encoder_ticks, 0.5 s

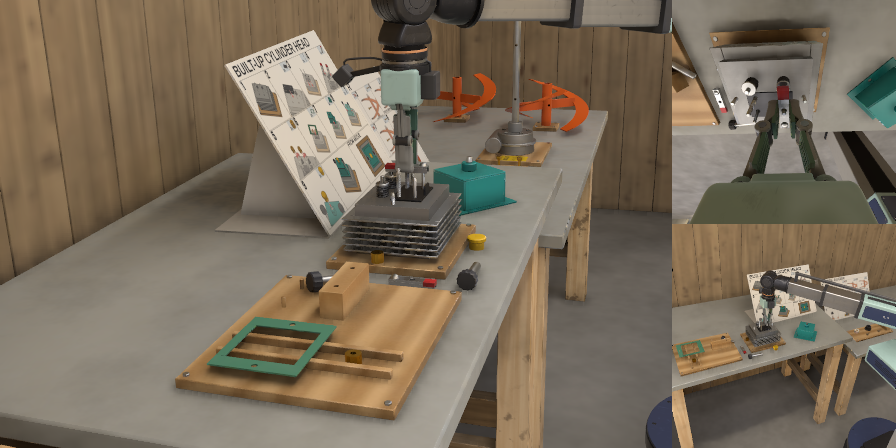R joints -47 95 149 146 0 -95 -134, 564 549 118, 0 0 -100, 2 -100 0, 12. Torso joints 604. Base. Camera 205 1755 446, 35 -88 -32, -94 -35 -4
1514,3127,149,146,2048,970,522,12,604,0,0,2048

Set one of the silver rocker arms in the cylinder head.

1514,3124,149,145,2047,973,522,22,604,0,0,2048
